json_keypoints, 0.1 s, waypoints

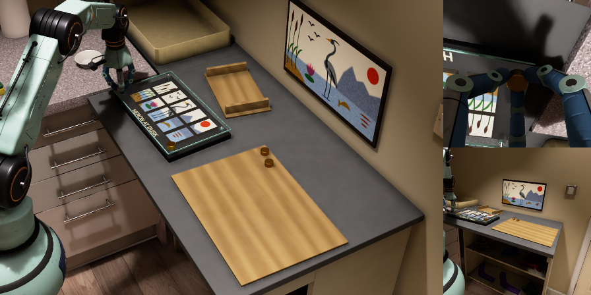R 374 509 53, 0 -1 -100, 15 99 -1, 19, tips 0 -18 146, 16 9 146, -15 9 146. Base. Camera 72 -1130 1171, 28 71 -64, 93 -37 0
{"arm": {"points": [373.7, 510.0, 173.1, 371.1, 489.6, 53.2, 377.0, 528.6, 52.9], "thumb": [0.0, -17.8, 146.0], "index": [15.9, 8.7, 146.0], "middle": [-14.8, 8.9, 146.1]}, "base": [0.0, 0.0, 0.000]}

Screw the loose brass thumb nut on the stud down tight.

{"arm": {"points": [374.7, 509.6, 173.1, 364.8, 500.6, 53.1, 383.8, 517.1, 53.0], "thumb": [0.0, -9.3, 142.0], "index": [3.7, 2.5, 139.8], "middle": [-3.0, 1.9, 139.8]}, "base": [0.1, 0.2, 0.000]}
